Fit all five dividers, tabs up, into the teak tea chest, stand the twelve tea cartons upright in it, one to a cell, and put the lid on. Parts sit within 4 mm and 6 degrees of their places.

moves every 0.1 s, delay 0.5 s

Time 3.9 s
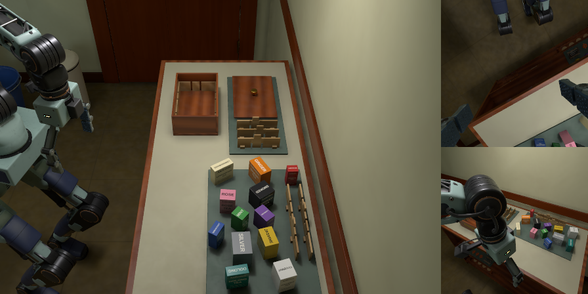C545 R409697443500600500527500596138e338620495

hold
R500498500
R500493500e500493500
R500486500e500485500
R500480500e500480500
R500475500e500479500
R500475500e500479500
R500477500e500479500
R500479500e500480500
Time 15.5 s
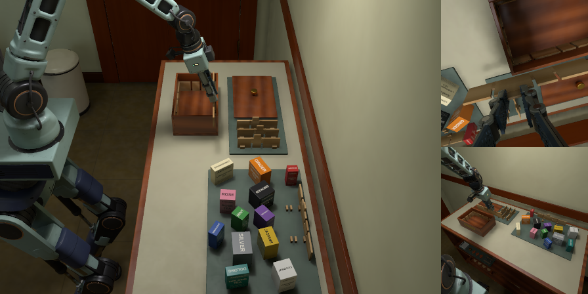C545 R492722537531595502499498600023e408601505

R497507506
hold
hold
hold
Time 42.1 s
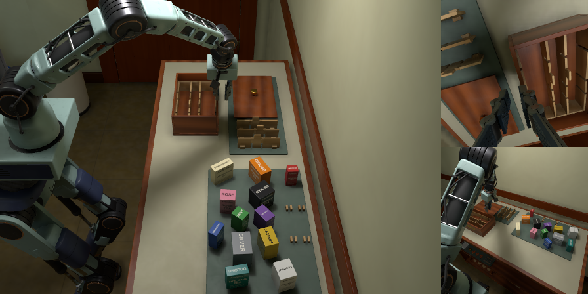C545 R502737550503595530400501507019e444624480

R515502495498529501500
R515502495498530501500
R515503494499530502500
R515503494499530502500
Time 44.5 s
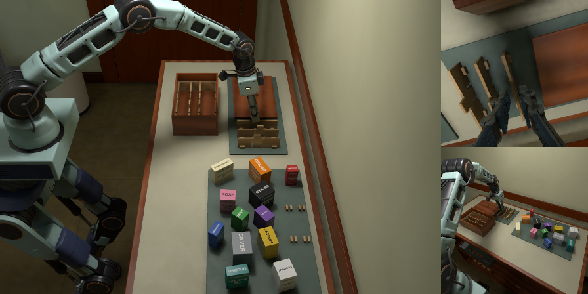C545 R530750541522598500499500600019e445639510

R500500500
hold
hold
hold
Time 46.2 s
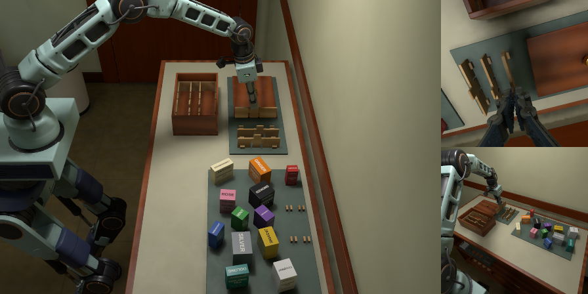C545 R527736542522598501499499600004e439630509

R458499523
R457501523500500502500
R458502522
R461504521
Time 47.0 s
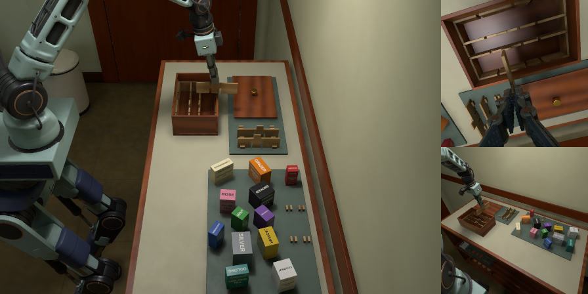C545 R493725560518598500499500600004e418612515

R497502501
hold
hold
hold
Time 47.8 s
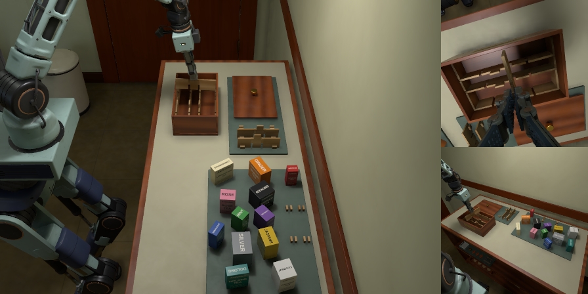C545 R476728569517599500499500600004e411610519

R501502500
R501501500
R501501500
R501503500
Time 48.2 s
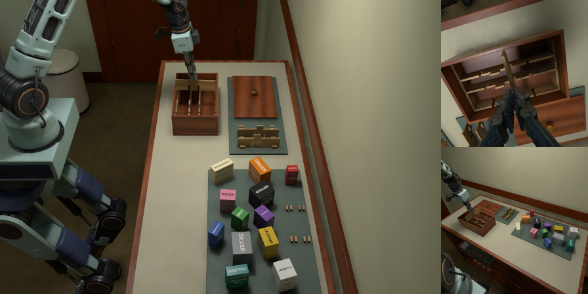C545 R476729569518598500500500600004e411610520

R500506500
R499509500
R499510500500500499500
R499511499501500498500
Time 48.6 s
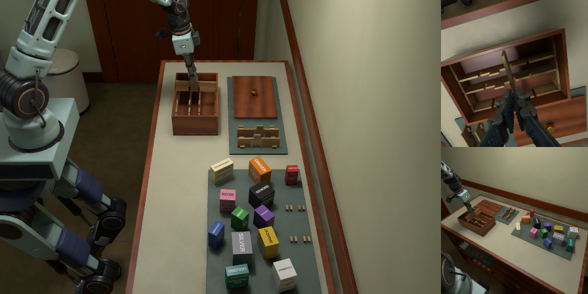C545 R476730569518598500500500600004e411610520

R499511499
R499510499
R500507500
hold
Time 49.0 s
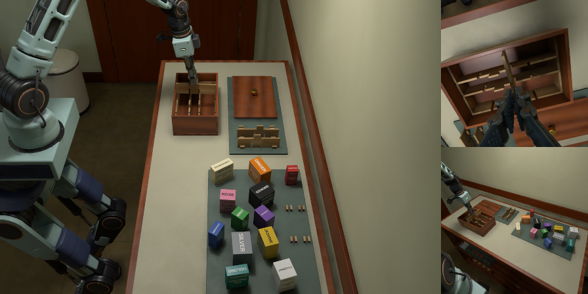C545 R476733569518598500500500600004e412611521

hold
hold
hold
R500500501
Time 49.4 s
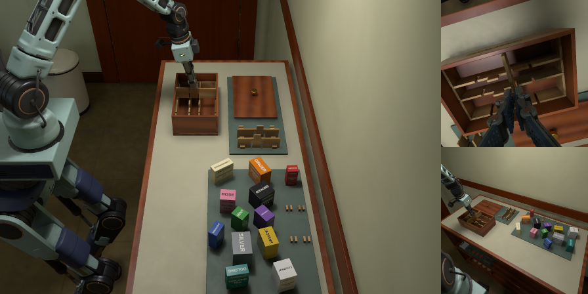C545 R476738568519598501500499600004e412613522

hold
R500501501500500499500
hold
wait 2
R500501500
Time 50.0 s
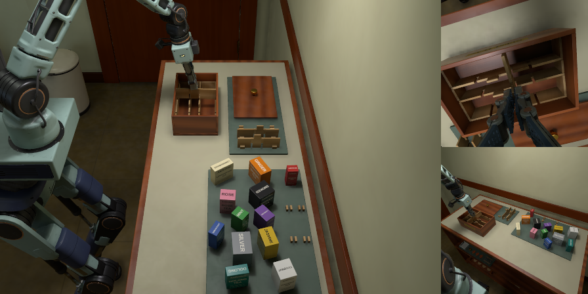C545 R476738569519598501500499600004e413613523

R500502500
R500502500
R500501500499500500500
hold
hold
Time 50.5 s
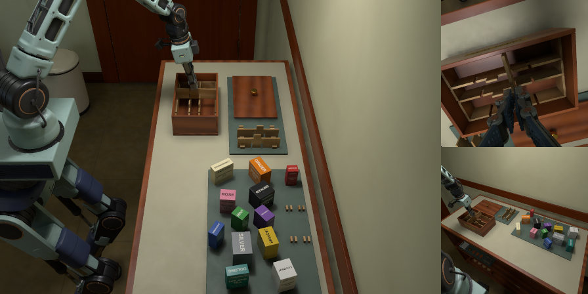C545 R476739569520598501500499600004e412613523

hold
hold
R500502500
R500504500
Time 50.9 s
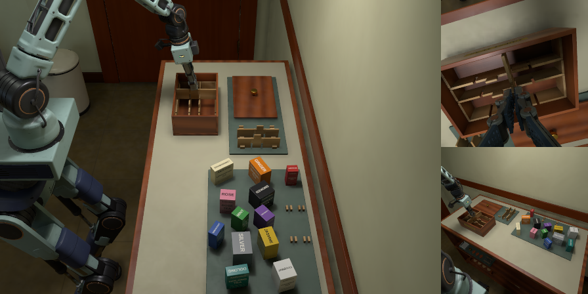C545 R476739569520598501500499600004e412614524

hold
hold
hold
R500502500
R500504500
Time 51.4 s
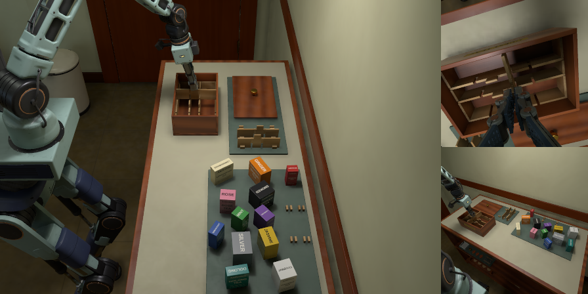C545 R476740569520598500500500600004e412614524

R500505500500500499500
R499504500
R499504500
R500505500
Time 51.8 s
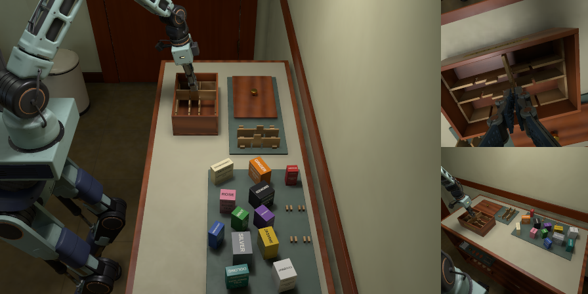C545 R476740569520598500500500600004e413614524

R500505500500500499500
R500504500
R500503500
hold
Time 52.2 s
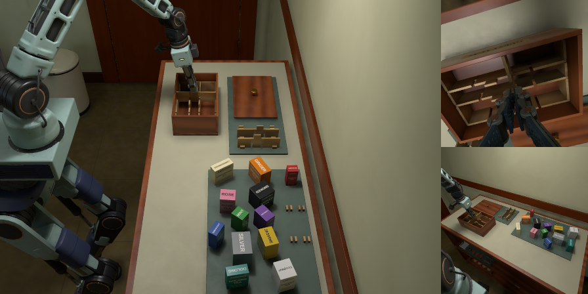C545 R476742569521598500499500600004e413615525

R500503500
R499504500
hold
hold
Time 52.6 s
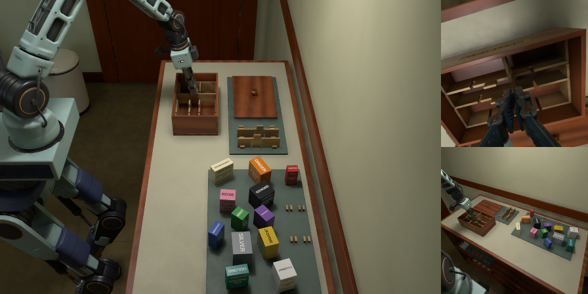C545 R476744569522598500499500600004e413616526

R500500500
R500497500
hold
R499498500
hold
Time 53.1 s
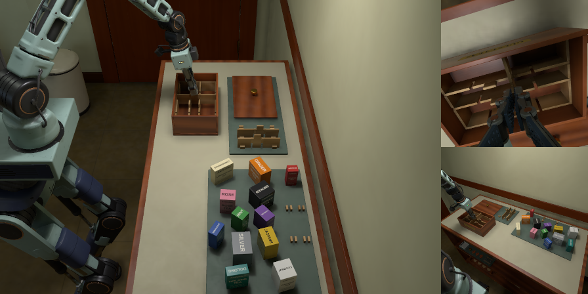C545 R476745569522598500499500600004e413616526

hold
hold
hold
hold
R500500500500500499500
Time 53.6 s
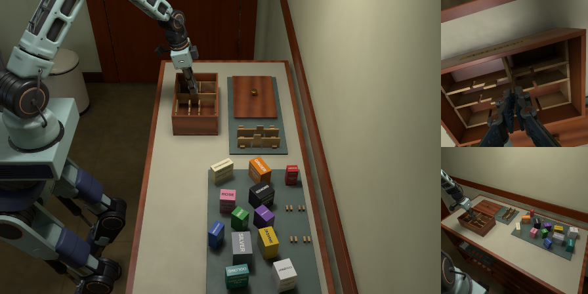C545 R475744569522598500499500600004e413616526

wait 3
R500502501
R500503500
R500504500
R500504500
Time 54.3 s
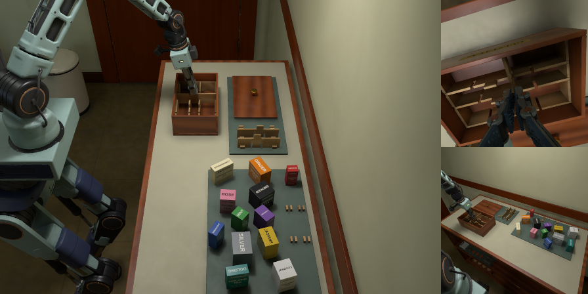C545 R475744569523597500499500600004e412616526

hold
hold
R500500500
R500498500
R500497500
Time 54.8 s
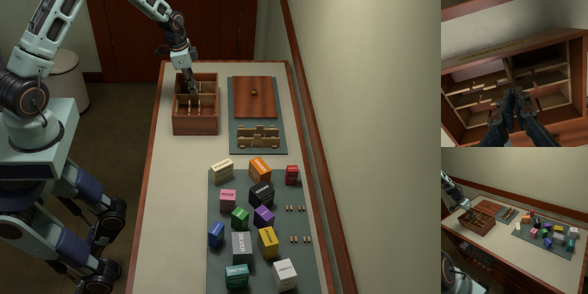C545 R476745569523597500499500600004e412616527

hold
hold
hold
hold
hold
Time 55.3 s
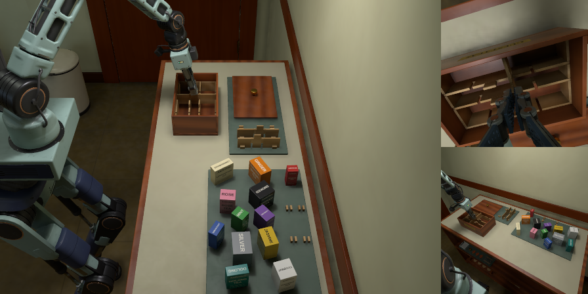C545 R476745569523597500499500600004e412616526

R500500500500500501500
hold
hold
R500500500
R501500500500500501500
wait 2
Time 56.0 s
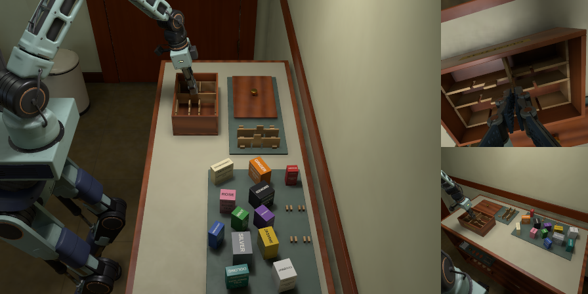C545 R476744569522597500499500600004e412616526

R500500500
R500502500
R500503500
R500504500
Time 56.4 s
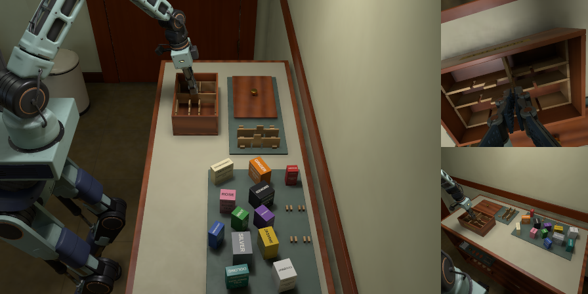C545 R476744569521598500499500600004e413616526

R500503500
R500502500
hold
hold
R500506500
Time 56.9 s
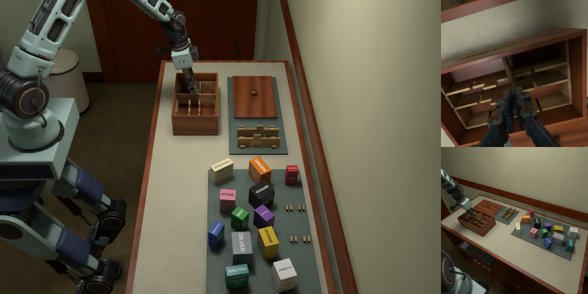C545 R476745569521598500499500600004e413616526

R500512500
R500511500
R500506500
R500502500
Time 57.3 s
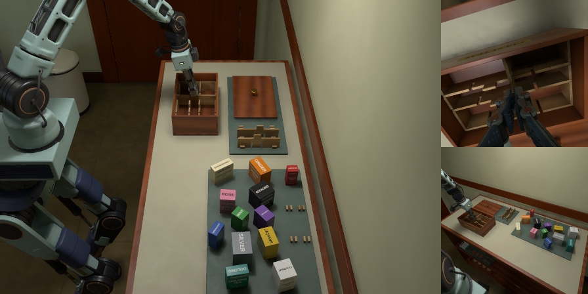C545 R476746569521598500499500600004e414617526

hold
hold
R500500500500500500513
hold
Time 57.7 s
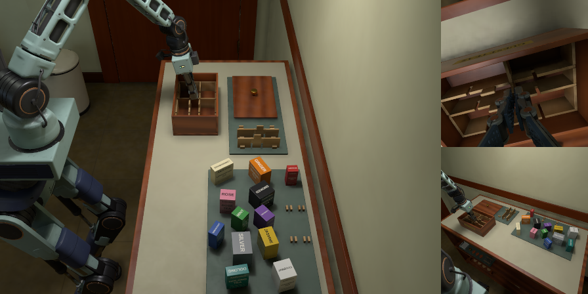C545 R476750569521598500499500600004e415619528

hold
hold
hold
hold
R500491500
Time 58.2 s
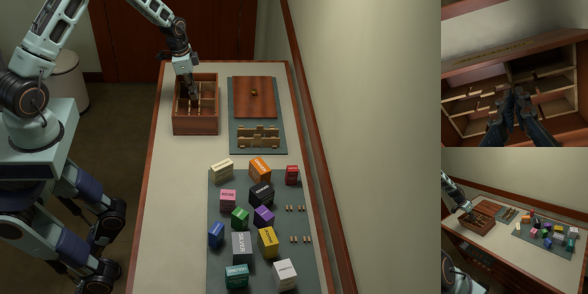C545 R476750569521598500499500600004e415619528

R501480500
R503470497
R508466492
R521474480
R533487469
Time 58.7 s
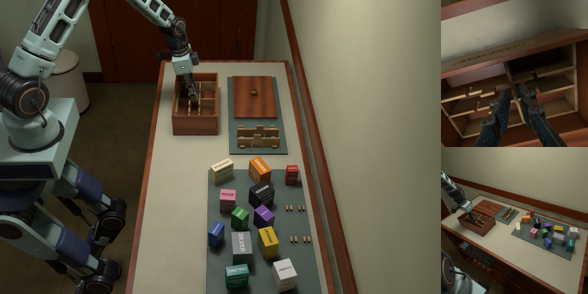C545 R476750569521598500499500600019e415619528

R538496464
R539499463
R538501463
R539503463
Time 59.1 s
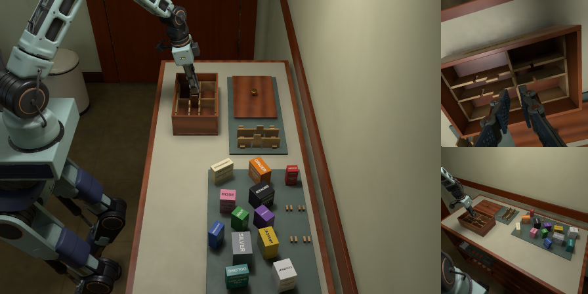C545 R477738567521598500499500600019e412613523

R540504463
R538504464
R538504463
R538505464
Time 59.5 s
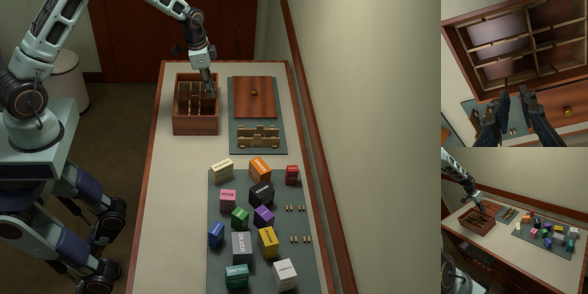C545 R493735553521598500499500600019e420613514

R537508466
R533509470
R523510478
R515510486
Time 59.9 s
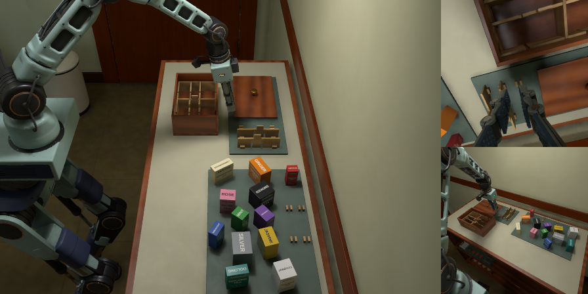C545 R511736537521598500499500600019e431618506

R507507494
R502502498
hold
hold
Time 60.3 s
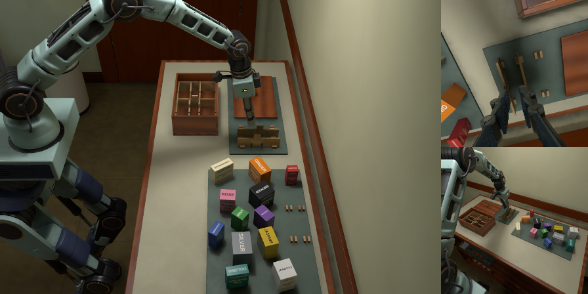C545 R527739522520598500499500600019e441625499

R500507500
R499513500
R499517500
R500517500500500499500
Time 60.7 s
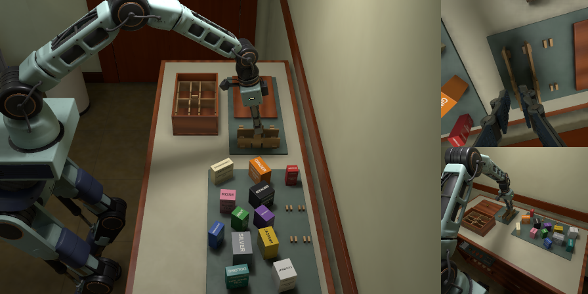C545 R531742518521598500499500600019e444629497

R500513500
R500509500
hold
hold
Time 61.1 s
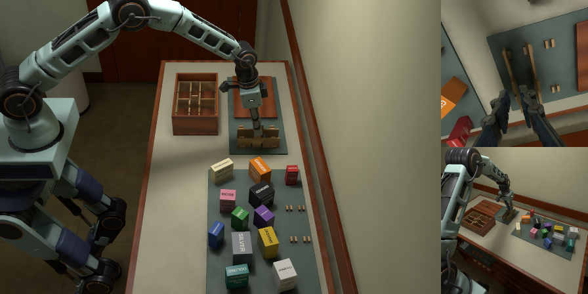C545 R531745518521598500499500600019e444630497

hold
R499500500500500500481
hold
R500500500
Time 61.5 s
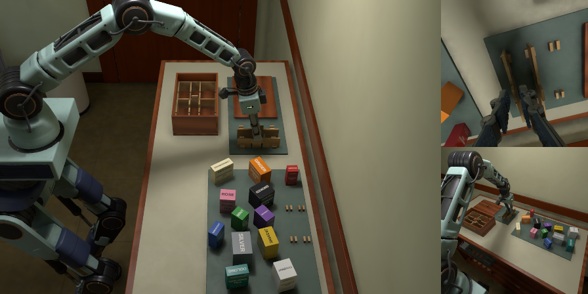C545 R531751518522598500499500600019e446633498

hold
hold
hold
hold
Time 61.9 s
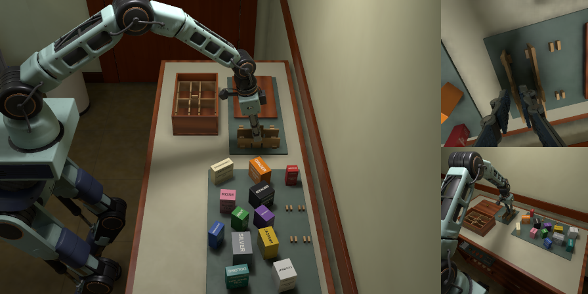C545 R531751518522598500499500600019e446633498

hold
R500491500
R500482500
R497471501
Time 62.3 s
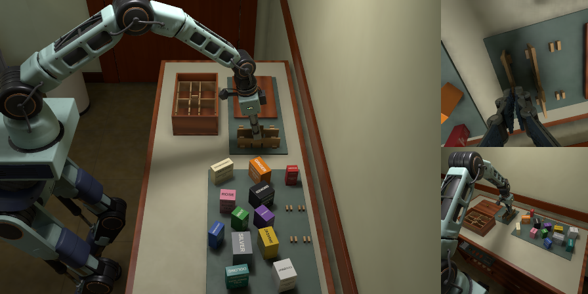C545 R531751518522598500499500600004e446633498

R494464504
R486461509500500501500
R477463514500500502500
R469470519
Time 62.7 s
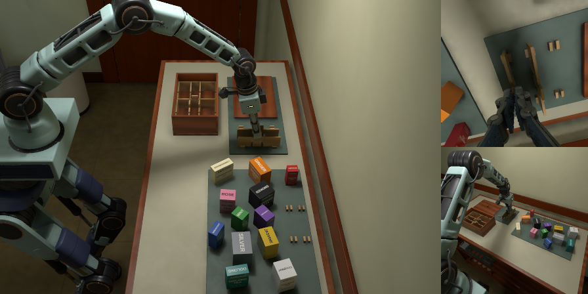C545 R531749518522598500499500600004e446632498

R463478522
R460487524500500502500
R459493525
R459498525500500502500
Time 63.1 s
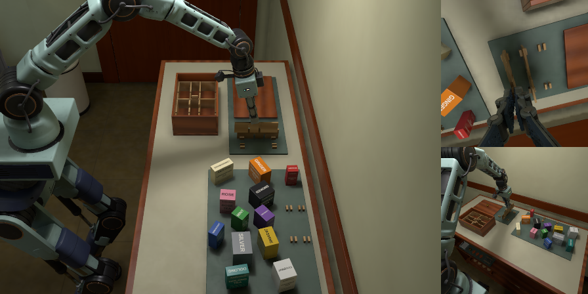C545 R526733521522598500499500600004e439623497

R458500526500500502500
R457501525
R459502524500500502500
R462503523
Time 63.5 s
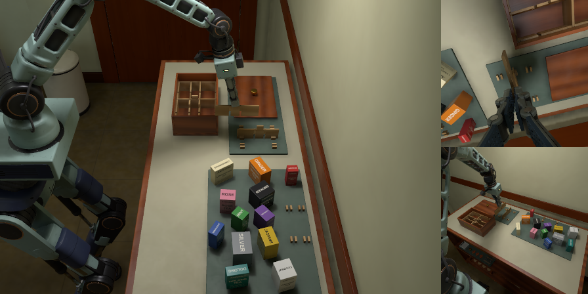C545 R509725530520598500499500600004e427611500

R466505520
R475507515
R485508509
R493506504
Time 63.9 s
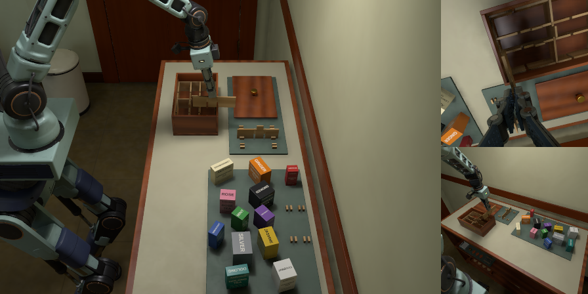C545 R490725541519598501499500600004e417605504

hold
hold
hold
R500500500499500500500
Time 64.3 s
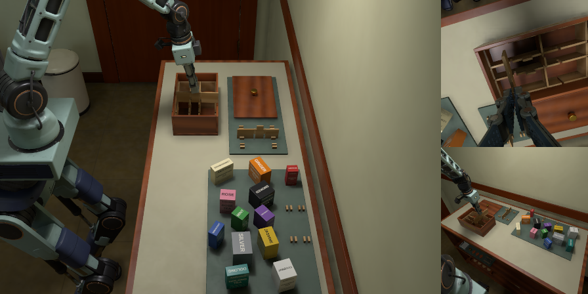C545 R477727549518598500499500600004e410603508

R499500500
R499503500
R500506500
hold
R501502500
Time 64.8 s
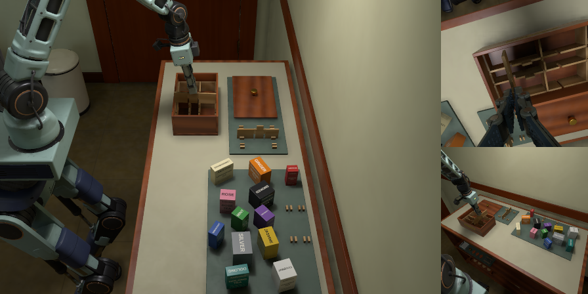C545 R476728550517598501499500600004e410603508

hold
R501501500
R501503500
R500506500
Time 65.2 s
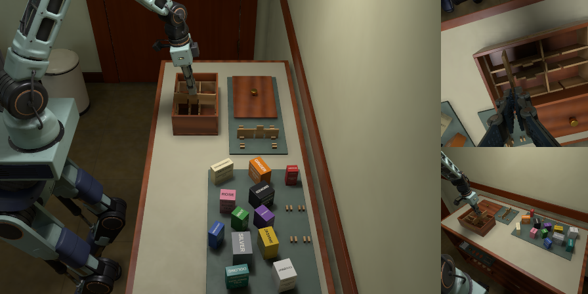C545 R476729549517598500499501600004e410604509

R499508500
R499509500500500499500
R500508500
R499507500500500499500
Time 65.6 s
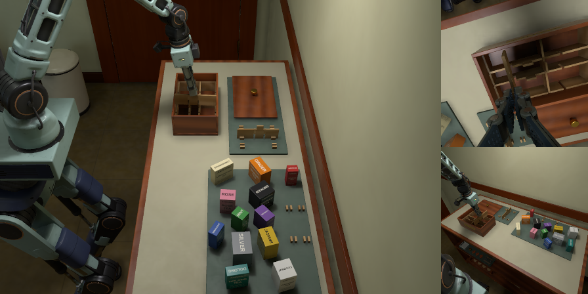C545 R476730549517598500499500600004e411604510

R499508500500500499500
R499508500500500498500
R500507500
R500505500
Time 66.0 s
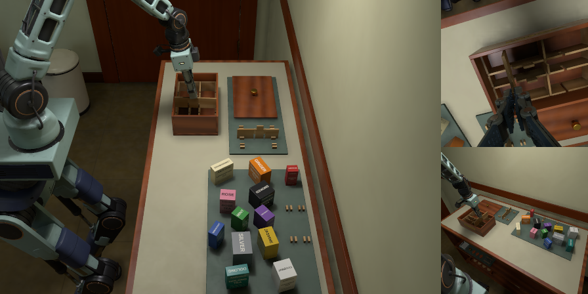C545 R476734550518598500499500600004e412605511

R500503500
hold
hold
R500502500
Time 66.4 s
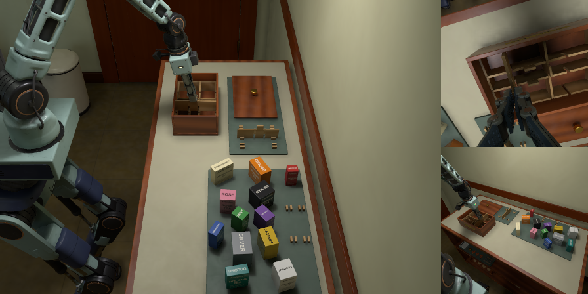C545 R476737550520598500499500600004e412606513

R500504500
R500505500
R500504500
hold
hold
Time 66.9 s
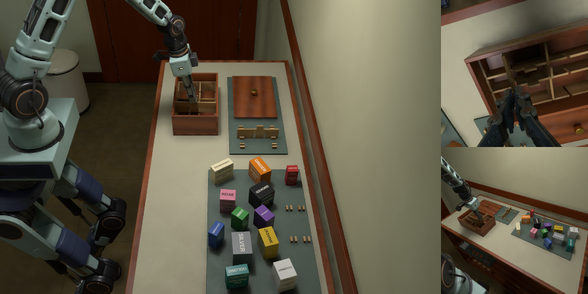C545 R476738550520598500499500600004e412607513

hold
R500502500
R500504500
R500505500
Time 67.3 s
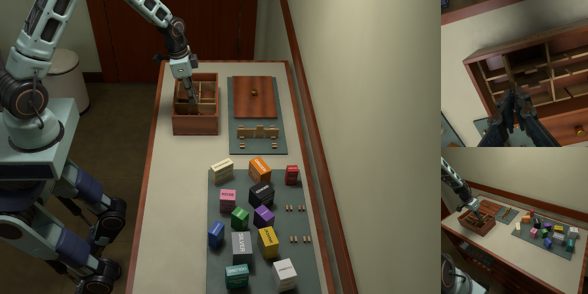C545 R476740550520598500499500600004e413608514

R499505500500500499500
R499505500
R500505500
R500505500
R500504500500500499500
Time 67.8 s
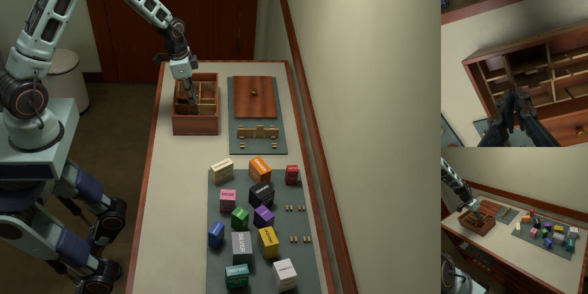C545 R476741550520598500499500600004e414608515

hold
R500501500
R500503500
R500504500
